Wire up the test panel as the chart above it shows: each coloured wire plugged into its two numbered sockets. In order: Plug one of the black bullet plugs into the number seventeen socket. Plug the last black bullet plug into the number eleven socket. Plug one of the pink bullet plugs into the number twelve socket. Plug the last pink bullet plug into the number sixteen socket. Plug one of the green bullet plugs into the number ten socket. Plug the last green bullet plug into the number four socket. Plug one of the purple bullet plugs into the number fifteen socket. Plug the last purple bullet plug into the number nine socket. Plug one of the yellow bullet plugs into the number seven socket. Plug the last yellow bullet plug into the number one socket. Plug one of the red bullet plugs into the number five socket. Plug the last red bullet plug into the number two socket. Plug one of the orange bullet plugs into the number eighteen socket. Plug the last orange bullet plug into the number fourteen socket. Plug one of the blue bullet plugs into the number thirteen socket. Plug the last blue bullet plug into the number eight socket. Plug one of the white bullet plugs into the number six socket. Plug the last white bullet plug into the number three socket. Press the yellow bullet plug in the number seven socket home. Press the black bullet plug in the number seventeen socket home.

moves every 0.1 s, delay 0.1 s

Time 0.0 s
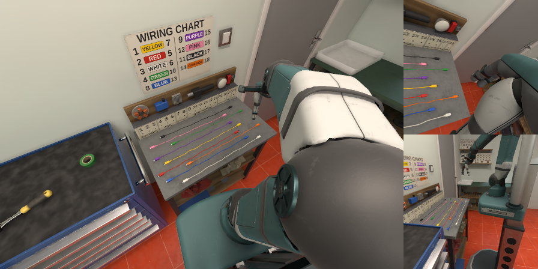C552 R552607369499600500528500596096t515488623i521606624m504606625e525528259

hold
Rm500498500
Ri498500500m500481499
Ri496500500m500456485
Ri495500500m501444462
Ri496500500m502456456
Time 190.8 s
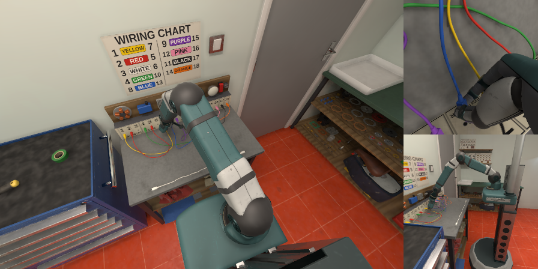C552 R449692418521562575427562469001t517536625i516558626m506546562e489574340

R498500507t500513496i502485495
R498500506t501516495i503483494
R499499506501499500500t501518494i503481493
R502498506506496500500t501520493i503480492
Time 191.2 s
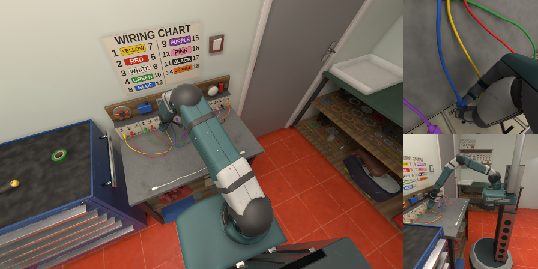C552 R448692420521562576427562470001t516535625i517557626m506546562e488575341

R505498505511493501500i502479491
R504498505514491501500t501520492
R503500504514489499500
R502502503514488498500
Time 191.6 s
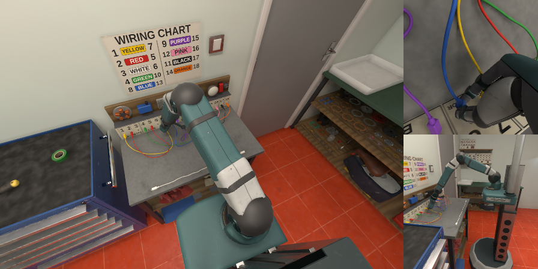C552 R449691421514552584430565471000t515536625i521556626m506546562e489574340

R501502502515488497500
R500503502515488496500
R500503503515488495500
R500503503515487493500
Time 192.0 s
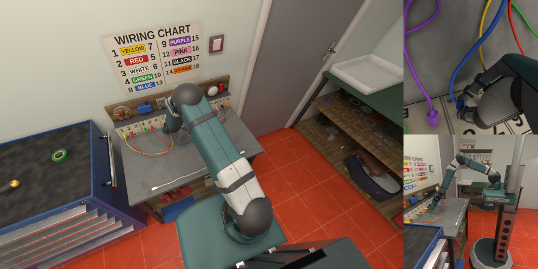C552 R450691421499532595439575474000t512537624i522555626m506546562e489576341

R501503502514488492500
R502503501509492494500
hold
R501501501
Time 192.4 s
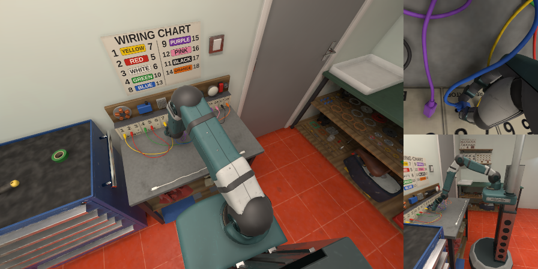C552 R449692421488518598449583479000t511537624i522555626m507545562e489578342

hold
hold
R501501501
R501501499
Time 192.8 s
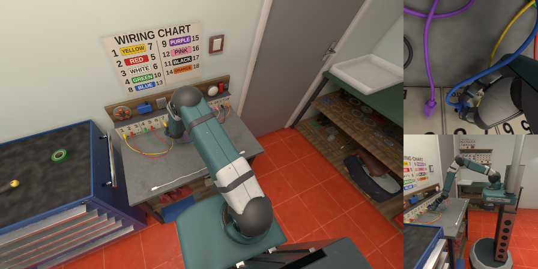C552 R449691421488517598449583479000t511537624i522555626m507545562e488578342

R503500494
R507498487500500500500
R512494479500501501500t506516495i497483493
R516491474498503504500t505510497i496488495
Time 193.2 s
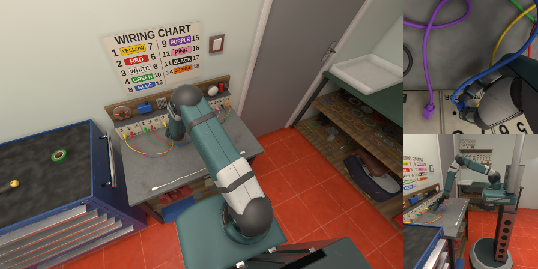C552 R452691416488517598449583479000t511537624i521556626m506546562e489574340

R524492473494510509500t505509498i497490496
R532494475490518515500t505511497i500487496
R536496477487523520500t504514496i502485495
R538497479487526521500t504517495i503483494
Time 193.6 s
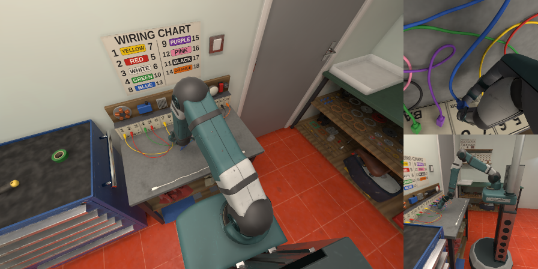C552 R464688405505529596429568483001t513535625i516557626m506546562e493566338

R539497480486527522500t503519494i503482493
R539497482487528523500t503520493i503480492
R540498483487530524500t503520492i503479491
R541499483487531524500
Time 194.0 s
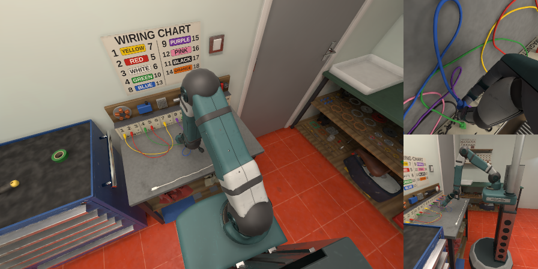C552 R481688396528552581408539506000t512536625i516556626m506546562e500560337

R540500483488531524500t504519493i504481492
R540502483489531524500t503513496i502487495
R539504484490531523500t502511497i501490496
R537507485491529521500t503511497
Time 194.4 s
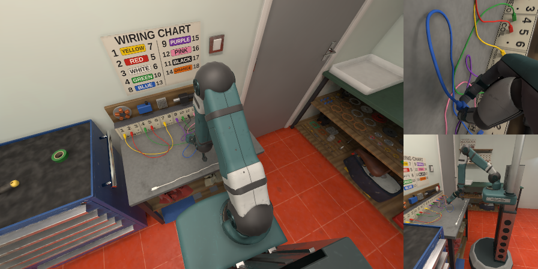C552 R495689388536572559409514539000t512536624i518556626m506546562e506557337

R528511488494522516500
R518513491497515511500
R509510495
R504504498499502501500
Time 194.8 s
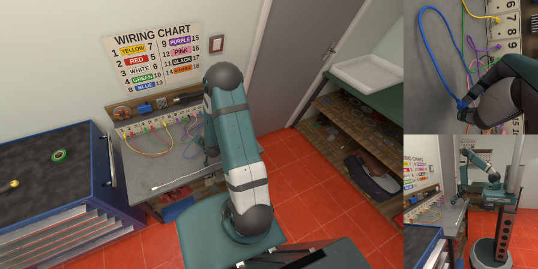C552 R505694383534584543422499563001t512535625i516557626m506546562e512559340

hold
hold
R500491501500500500500
R498483502500499499500
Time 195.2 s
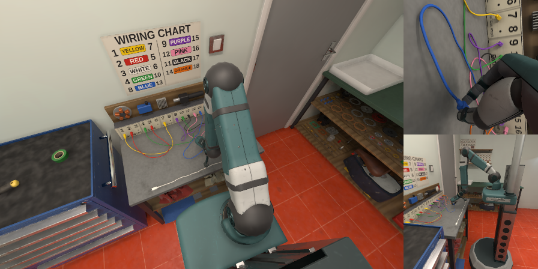C552 R505694382535584542423500564001t512535625i516557626m506546562e513560341

R489477505499493495500
R476476511498485489500
R461482518498476483500i502488496
R450491522498469478500
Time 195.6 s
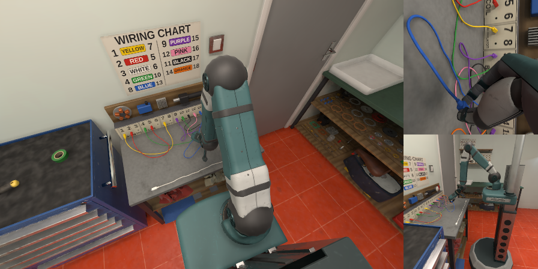C552 R496684387537580548413513547001t512535625i516557626m506546562e510551332

R444497525498465476500t502514496i502486496
R442499525498465477500t503516495i503484494
R441501526498465478500t502518494i503482493
R442504527499465479500t503519493i503481492
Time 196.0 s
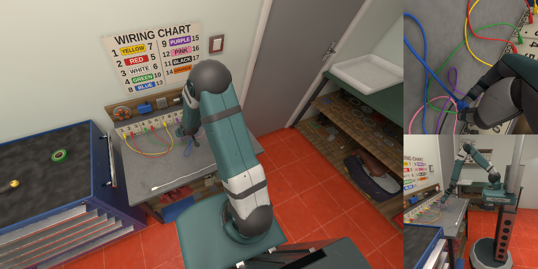C552 R474683399534569564410545499001t512535625i516556626m506546562e500555332

R447510528499469482500t504521492i504480491
R455515529499476486500
R470518526499487492500
R483519521i504480492
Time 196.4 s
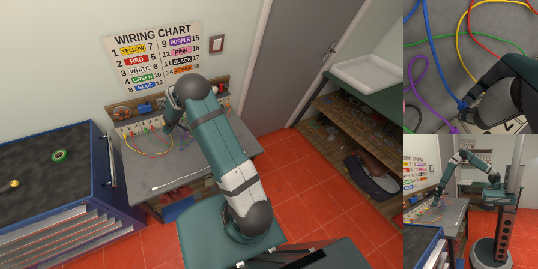C552 R457688411524564573426561471000t511536624i516556626m506546562e493564336

R493512511
R497504503
Rt504517494i503482493
Rt503512497i502487496
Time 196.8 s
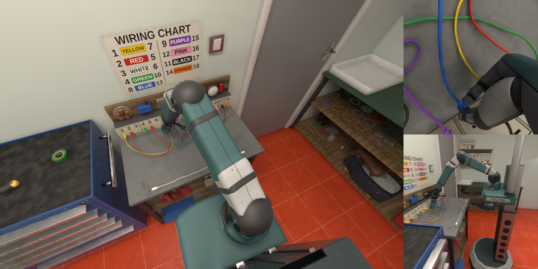C552 R454692415524564573427562469000t511536624i516556626m506546562e490572339

R500500500t503510497i502489496
R499498503497503500500
R497496506492506499500
R495495507490507498500
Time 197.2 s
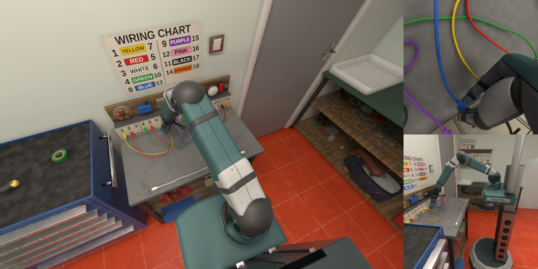C552 R453692415526566570427561470001t511535624i516556626m506546562e490572340

R496495507490507498500
R498497504494505498500
hold
hold
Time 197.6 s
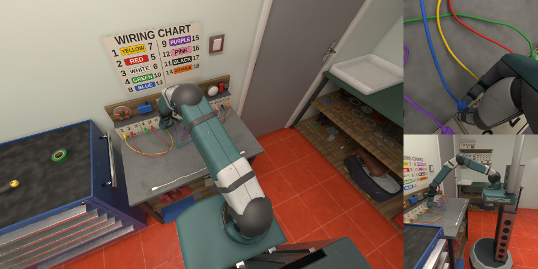C552 R452690417533573560426559469001t511535624i516556626m506546562e489575341

R501504499508494502500
R502507500515489503500
R501504502512491502500t503512496
R499500505505496501500t503511497
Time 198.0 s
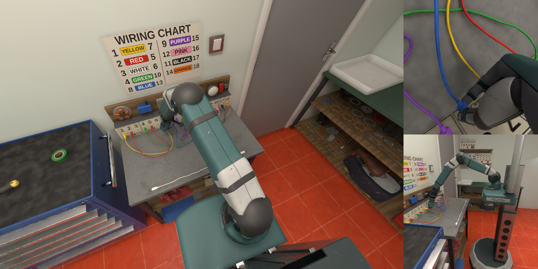C552 R452692418525565572427561470001t511535624i516556626m506546562e490574340

R498500506
R498501505
R499500504
R499499503
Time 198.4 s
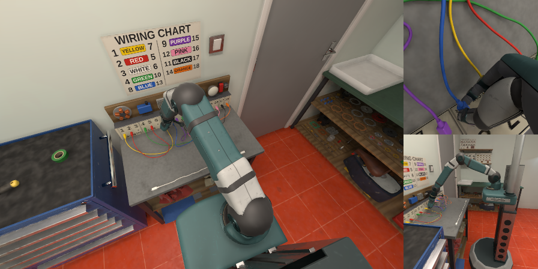C552 R452692420524564573427562470001t511535624i516556626m506546562e490575341

R497499501
R495499500
R496499500t502513496
R497499500t501515496i502487496
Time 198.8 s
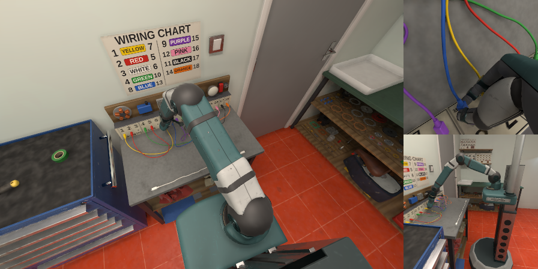C552 R450692420524564573427561470001t513534625i516556626m506546562e489575341

Rt501517495i502485495
Rt501518494i502483494
Rt502519493i503481492
Rt502521492i504479491
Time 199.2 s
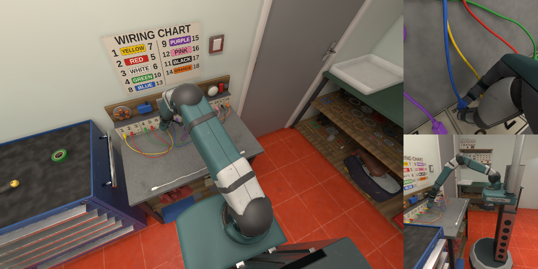C552 R450691420524564573427561470001t512535625i516556626m506546562e489575341

R499499502t503524491i505476489m500499501
R499499503t504533485i506469483
R499498504t505534484i507468482
R499498505
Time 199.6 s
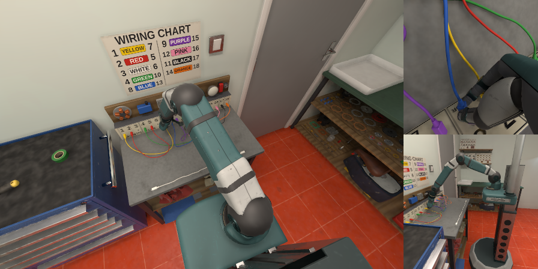C552 R450691420524564573427561470000t511535624i516555626m506545563e489575341

R499499506i506469483
R498499508
R497500510t512534485i505472485
R496499511
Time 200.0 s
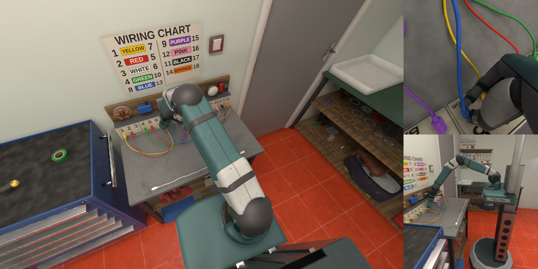C552 R450691422524564573427562470000t499542620i518545622m506545563e489575341

R493499513
R492500513t519524490i504479487
hold
hold
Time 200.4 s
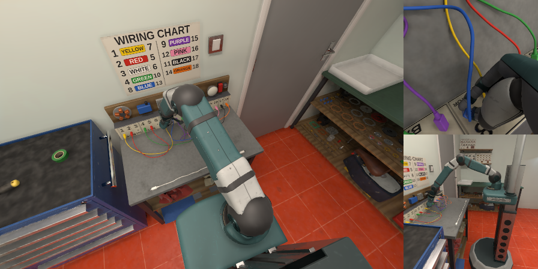C552 R450690423524564573427562470000t499545619i519544622m506545563e488576343

hold
R494500509t518522492i503481489
R496500506t518519494i502484491
R498500503500500500500t518516496i502487493
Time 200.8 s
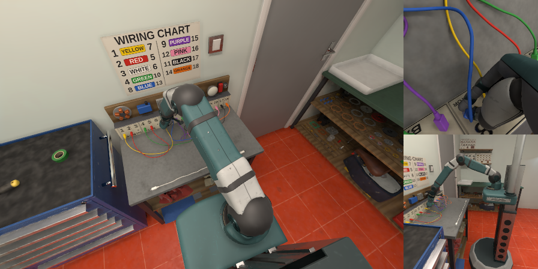C552 R450690423524564574427561470000t502552617i519537619m506545563e489576342

R504503494t509505499i500501501
R507498489t508501501i499504503m500500499
R506497487t508503499i499502501
R507495483500499500500t507497502i499507503
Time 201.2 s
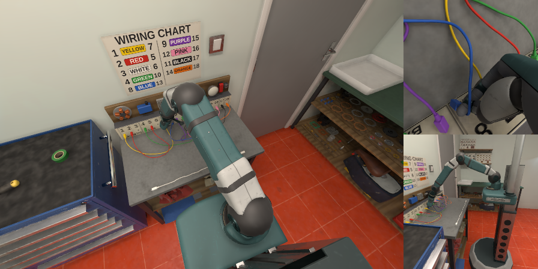C552 R451690421524564573427561470000t509555618i520534618m506546563e490575341

R511492478500500500500t506492504i498511505
R518490475500506503500
R524491475500512507500t507495503i499508504m500499500
R529494478499517509500t507498502i499505503
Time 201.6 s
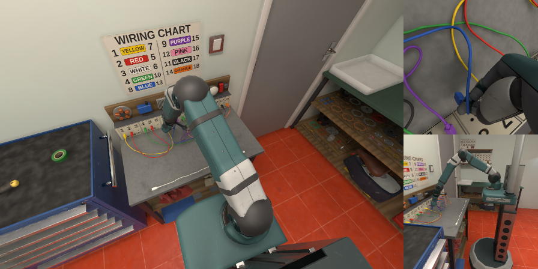C552 R458687410526565572422558476000t509551619i519537619m506546562e493564336

R531496480499519511500t507501501i499503502
R532498481500521512500t508503500i500501501
R533499481500521513500t508505498i500499499
R534499482499522513500t508506498i501497499
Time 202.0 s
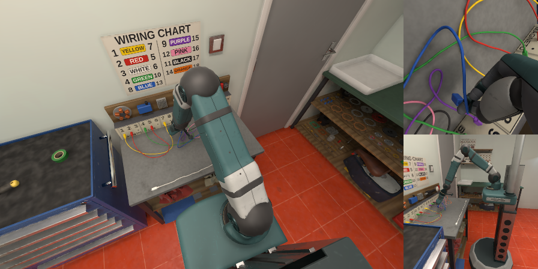C552 R470686402534569564411545498000t509552620i519537620m506545563e498558334

R534499482499522514500
R534500483500523514500
R534501483500523514500t507503500i500501500
R534502482500523515500t508507498i501496498
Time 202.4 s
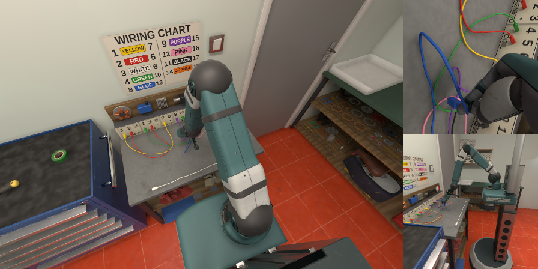C552 R484686394537577552408526527000t509552619i519537620m506545563e504554332

R534504481501522515500t508508498i501495498
R527505485501517512500
R515504493500509506500t508509498i501494497
Rt508509497
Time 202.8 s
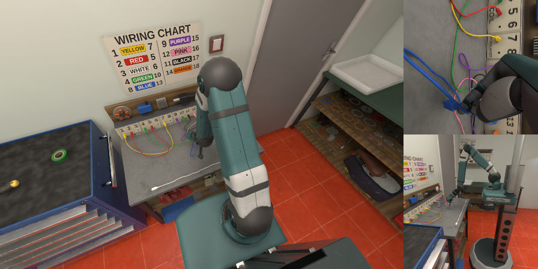C552 R495687386535584542415509552000t508552620i519538621m506545563e509553333

Rt508510497
R500500500500500500500
hold
Ri501493496
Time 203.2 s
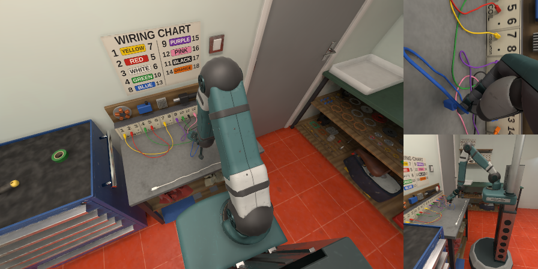C552 R495688386535584542416509553000t508552621i519538621m506546563e509553334

hold
hold
hold
hold
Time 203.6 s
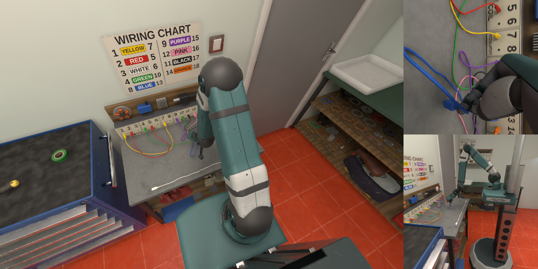C552 R495688386535584542416509553000t508552621i519537620m506546563e509553334

hold
hold
hold
hold
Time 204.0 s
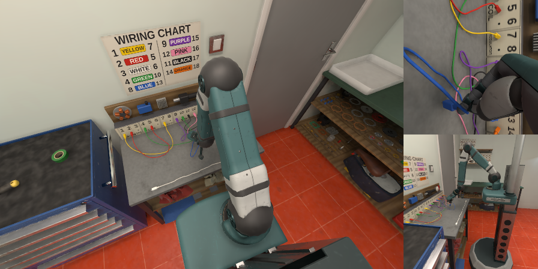C552 R495688386535584542416509553000t508552621i519537620m506546563e509553334

hold
R503497499500501500500
R507495499500503501500
R512495499500505502500
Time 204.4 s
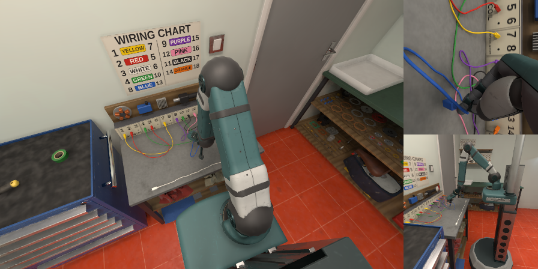C552 R496687386535584541416509554000t508552621i519537620m506546563e510553333

R517497499500506502500
R519498499500507502500
R520499498500508503500
R520500498500508503500
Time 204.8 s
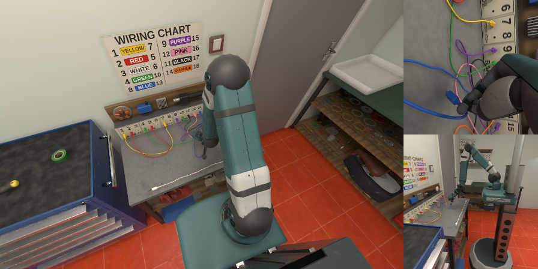C552 R503686385536585538421506561000t508552621i519537620m506546563e513551333

R520500498500508503500
R521500498500508502500
R521501498500508502500
R520502498500508502500
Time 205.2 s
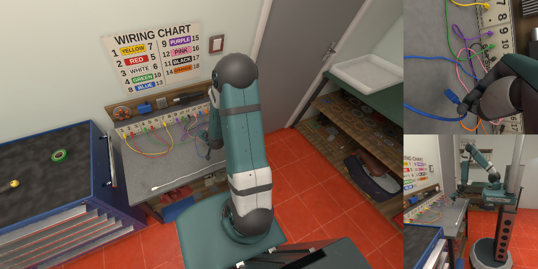C552 R511686384536587534429503570000t508552621i519537620m506546563e517551334

R518504497500507502500
R511508495500504502500
R502511492
R494513490500498500500t507491503i498514505m500499503
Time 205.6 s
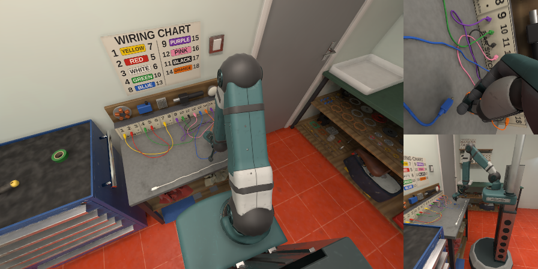C552 R516688382536588531434500575000t508552621i519537620m506546563e520552336

R490512490501497500500t506490503m500498506
R490512490501497500500t506491504m500498508
R490512490500497500500t506496502i500508503m500499505
R491511491500497500500m500500501
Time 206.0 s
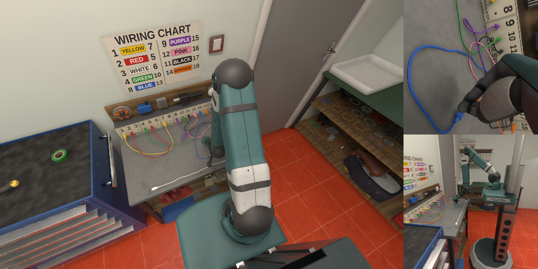C552 R512694378534588533431500572000t508550621i519541621m506544570e517558340

R492509492500497500500
R495506495t505496502i500507504m500500499
hold
Rt504496502i501507504
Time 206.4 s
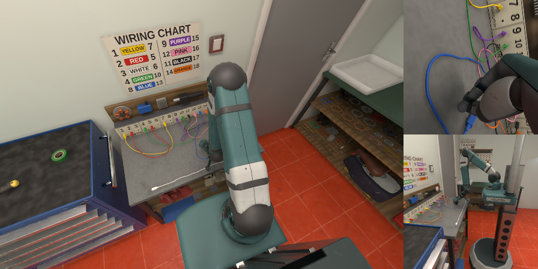C552 R510697376534588534429500571000t508550621i519541622m506544569e515560342

Rt504496501
Rt504492502i501510503m500500502
Rt503493502m500500503
Rt503494502i501507503m500500504
Rt503497501i501506502
